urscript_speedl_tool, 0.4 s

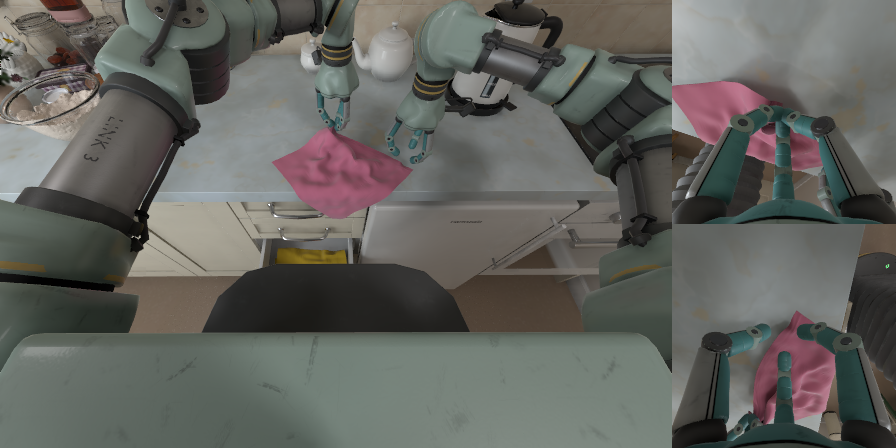R 172 428 448, 1 100 1, -56 1 -83, 35, tips 0 -26 147, 22 13 147, -22 13 147. L 2 413 528, 0 100 0, 51 0 86, 0, tips 0 3 147, 7 -3 147, -6 -5 146. Base. Head 0 60. Camera 1385, 0 87 50, 100 0 0

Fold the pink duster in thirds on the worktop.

speedl(in_tool([0.000, 0.000, 0.030, 0.01, -0.01, 0.05]), a=5) # right
rq_move(195) # right
set_thumb([0.000, 0.000, 0.000]) # right
set_index([-0.003, -0.002, 0.000]) # right
set_middle([0.001, -0.003, 0.000]) # right
speedl(in_tool([0.000, 0.000, 0.000, 0.00, 0.00, 0.00]), a=5) # left
rq_move(160) # left
set_thumb([0.000, 0.000, 0.000]) # left
set_index([0.000, 0.000, 0.000]) # left
set_middle([0.000, 0.000, 0.000]) # left
set_base([0.000, 0.000, 0.000])
set_head([0.00, 0.00])
